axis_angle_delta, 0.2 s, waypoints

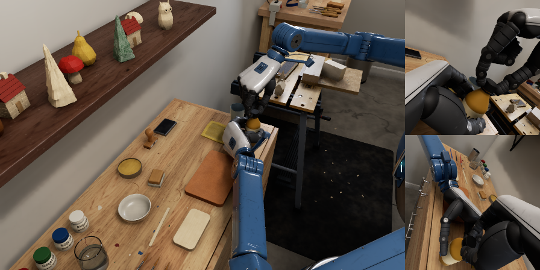R 611 -184 150, 1 1 -100, 49 87 1, 9, tips 26 47 175, 22 90 177, 9 64 89, -15 60 79, -31 59 72. L 609 -184 75, -21 -91 -35, -96 27 -11, 43, tips 22 -35 176, 29 -99 178, 5 -100 178, -18 -97 172, -40 -98 155. Camera 390 727 835, 32 -68 -66, -90 -43 0

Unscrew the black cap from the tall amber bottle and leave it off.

right position: 0.0 -0.2 -0.6; rotation: -0.02 0.06 1.00 9.0; gripper: 0.0; thumb: 0.1 4.4 -2.1; index: 0.8 -4.7 -2.3; middle: 0.0 0.0 0.0; ring: 0.0 0.0 0.0; little: 0.1 0.0 0.0
left position: 0.0 -0.1 -0.1; rotation: -0.30 0.69 -0.66 0.7; gripper: 2.9; thumb: -0.1 -5.0 -2.0; index: -0.1 2.8 -0.9; middle: 0.1 1.5 -0.5; ring: 0.0 0.7 -0.2; little: 0.0 -0.1 0.0
